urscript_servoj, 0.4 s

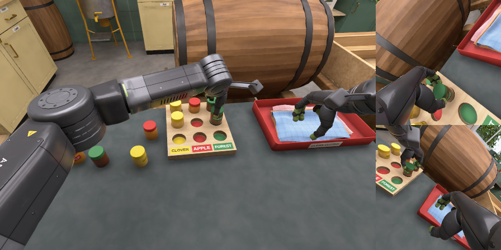R joints 89 83 -74 124 -107 69 -141, 435 -341 152, -1 0 -100, 100 9 -1, 52, tips 14 13 124, 24 79 125, 7 80 125, -10 41 66, -22 40 59. L joints 91 -2 -88 66 56 -67 55, 584 -136 85, 0 0 -100, -94 34 0, 37, tips 15 -21 124, 24 -72 125, 6 -73 125, -10 -43 56, -22 -42 51. Torso joints 244. Base. Head -3 42. Camera 118 -8 512, 68 -4 -73, -5 -100 0
servoj([1.5573, 1.4442, -1.2935, 2.1628, -1.8687, 1.2112, -2.4694]) # right
rq_move(118) # right
set_thumb([0.014, 0.013, 0.124]) # right
set_index([0.024, 0.079, 0.125]) # right
set_middle([0.007, 0.080, 0.125]) # right
set_ring([-0.010, 0.041, 0.066]) # right
set_little([-0.022, 0.040, 0.059]) # right
servoj([1.5850, -0.0405, -1.5294, 1.1581, 0.9729, -1.1743, 0.9569]) # left
rq_move(157) # left
set_thumb([0.015, -0.021, 0.124]) # left
set_index([0.024, -0.072, 0.125]) # left
set_middle([0.006, -0.073, 0.125]) # left
set_ring([-0.010, -0.043, 0.056]) # left
set_little([-0.022, -0.042, 0.051]) # left
set_torso([0.244])
set_base([0.000, 0.000, 0.0000])
set_head([-0.0522, 0.7340])

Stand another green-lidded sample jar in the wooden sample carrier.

rq_move(117) # right
set_thumb([0.015, 0.013, 0.124]) # right
set_index([0.024, 0.080, 0.125]) # right
set_little([-0.021, 0.039, 0.059]) # right
servoj([1.5733, -0.0438, -1.5342, 1.1518, 0.9629, -1.1650, 0.9592]) # left
rq_move(196) # left
set_thumb([0.016, -0.041, 0.119]) # left
set_index([0.023, -0.062, 0.123]) # left
set_middle([0.006, -0.064, 0.122]) # left
set_little([-0.021, -0.041, 0.051]) # left
